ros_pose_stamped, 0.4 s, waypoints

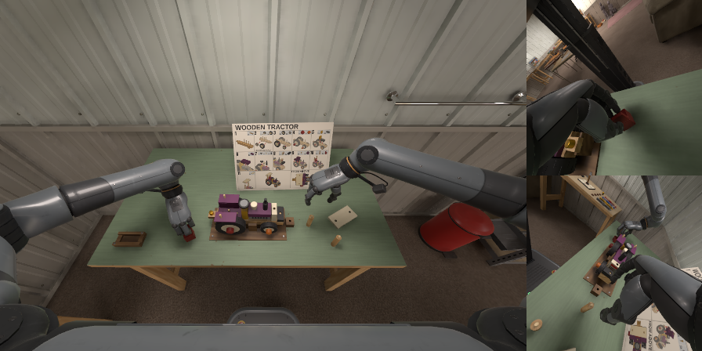R 461 -184 1007, -2 0 -100, -1 100 0, 37, tips 17 10 124, 27 82 125, 6 44 75, -13 40 67. L 420 291 889, 0 2 -100, 89 46 0, 17, tips 17 -31 123, 25 -65 124, 6 -65 124, -13 -40 66. Base. Head 0 50. Camera 128 0 1529, 64 0 -77, 0 -100 0
right_pose: {position: {x: 0.4608, y: -0.1843, z: 1.0072}, orientation: {x: 0.003, y: -1.000, z: 0.002, w: 0.008}}
right_gripper: {position: 0.0369}
right_thumb: {thumb_x: 0.0166, thumb_y: 0.0097, thumb_z: 0.1236}
right_index: {index_x: 0.0267, index_y: 0.0821, index_z: 0.1250}
right_middle: {middle_x: 0.0056, middle_y: 0.0440, middle_z: 0.0746}
right_ring: {ring_x: -0.0131, ring_y: 0.0401, ring_z: 0.0666}
left_pose: {position: {x: 0.4196, y: 0.2915, z: 0.8893}, orientation: {x: -0.521, y: -0.853, z: -0.006, w: 0.006}}
left_gripper: {position: 0.0174}
left_thumb: {thumb_x: 0.0173, thumb_y: -0.0309, thumb_z: 0.1228}
left_index: {index_x: 0.0251, index_y: -0.0648, index_z: 0.1242}
left_middle: {middle_x: 0.0056, middle_y: -0.0649, middle_z: 0.1239}
left_ring: {ring_x: -0.0131, ring_y: -0.0402, ring_z: 0.0664}
base: {forward: 0.0000, left: 0.0000, turn_left: 0.000}
head: {pan: 0.002, tilt: 0.873}

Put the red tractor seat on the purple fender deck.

right_pose: {position: {x: 0.4609, y: -0.1843, z: 1.0080}, orientation: {x: 0.003, y: -1.000, z: 0.002, w: 0.008}}
right_gripper: {position: 0.0367}
right_thumb: {thumb_x: 0.0168, thumb_y: 0.0106, thumb_z: 0.1235}
right_index: {index_x: 0.0269, index_y: 0.0825, index_z: 0.1249}
right_middle: {middle_x: 0.0056, middle_y: 0.0439, middle_z: 0.0740}
right_ring: {ring_x: -0.0132, ring_y: 0.0401, ring_z: 0.0664}
left_pose: {position: {x: 0.4197, y: 0.2917, z: 0.8866}, orientation: {x: -0.521, y: -0.853, z: -0.007, w: 0.005}}
left_gripper: {position: 0.0050}
left_thumb: {thumb_x: 0.0177, thumb_y: -0.0372, thumb_z: 0.1217}
left_index: {index_x: 0.0250, index_y: -0.0597, index_z: 0.1239}
left_middle: {middle_x: 0.0056, middle_y: -0.0604, middle_z: 0.1235}
left_ring: {ring_x: -0.0131, ring_y: -0.0403, ring_z: 0.0654}
head: {pan: 0.002, tilt: 0.874}
